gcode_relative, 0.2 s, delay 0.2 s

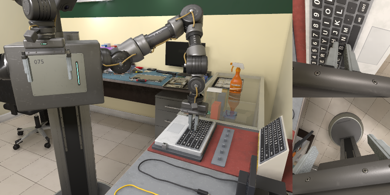R 316 2 1139, 0 0 -100, 0 -100 0, 110. L 259 561 850, 0 0 -100, -68 -74 0, 14. Base. Camera 1048 126 1304, -91 25 -33, 26 96 -1

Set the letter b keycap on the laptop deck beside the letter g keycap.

T2 G91 G1 X0.0 Y0.0 Z0.0 A0.0 B0.0 C0.0 S0.0
